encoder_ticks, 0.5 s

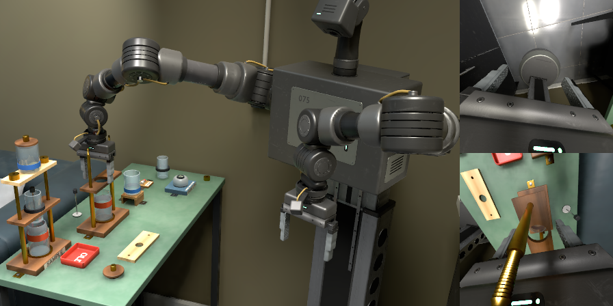R joints 109 18 118 91 55 17 -46, 428 -614 176, 0 0 -100, 43 -90 0, 76. L joints 109 18 -105 136 -71 7 -153, 365 129 234, 0 0 -100, 0 -100 0, 110. Torso joints 750. Base. Camera 1233 664 853, -69 -62 -37, -68 73 3
3290,2253,3396,3088,2674,2247,1529,76,3292,2251,859,3598,1241,2125,310,110,750,0,0,2048

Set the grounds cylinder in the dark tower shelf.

3436,2217,3300,3112,2720,2379,1519,76,3294,2250,860,3598,1241,2127,311,110,750,0,0,2048
